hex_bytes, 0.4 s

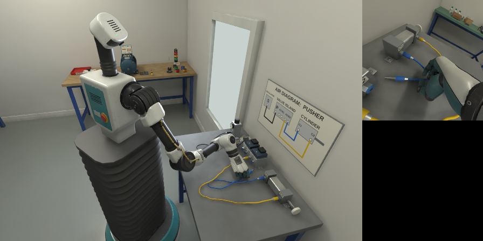R 352 862 736, 28 96 7, 28 -1 -96, 3, tips 18 34 106, 18 60 107, 6 44 72, -10 41 63, -21 39 57. Base. Camera 892, 0 55 83, 100 1 0

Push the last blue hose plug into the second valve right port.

8CB7F97EE7BE94D917EDF80380D7FB8008008008008008008017F78217FC7FD80E800800800
